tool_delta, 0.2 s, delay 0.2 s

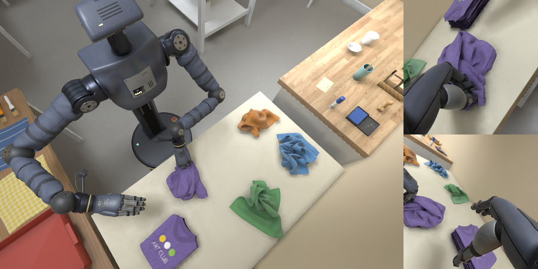R -267 816 49, 43 90 -1, 90 -43 -2, 96, tips 15 -12 123, 21 106 124, 4 106 125, -13 107 122, -28 104 102. L -94 1019 258, 0 100 -1, -24 1 97, 0, tips 16 -42 125, 21 -56 126, 4 -54 125, -13 -47 121, -27 -49 109. Base. Camera 1839, 2 92 38, 100 -2 0

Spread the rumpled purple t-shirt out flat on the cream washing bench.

R499500501t500500500i500500500r500500500 L495496469499499500500t505464480i499523489m501511495r500500500l500500500
